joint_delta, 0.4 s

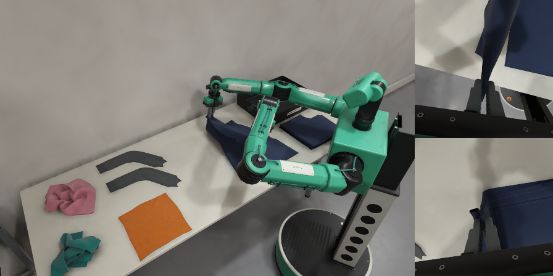R joints 94 4 -82 28 -89 88 -125, 839 -88 999, 10 18 -98, -50 -84 -20, 6. L joints 111 34 -87 117 105 -104 53, 471 131 1092, 11 17 -98, -49 -85 -21, 9. Torso joints 573. Base. Camera 194 1183 2039, 36 -67 -65, -90 -44 -3

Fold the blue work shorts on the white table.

R485566518603509466533501 L532443469503505501548497 B500500500
